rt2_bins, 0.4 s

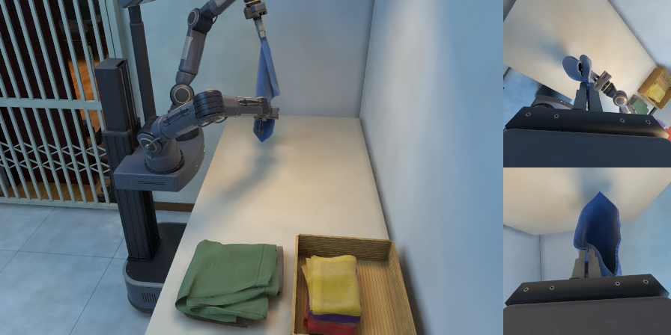R 468 105 211, 8 85 -52, -100 9 0, 3. L 430 198 533, 28 -15 -95, 51 -81 28, 3. Base. Camera 592 -1581 973, -10 85 -52, 99 11 -1

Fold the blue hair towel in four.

0 117 93 147 100 130 130 254 123 131 112 149 127 79 255 128 128 128
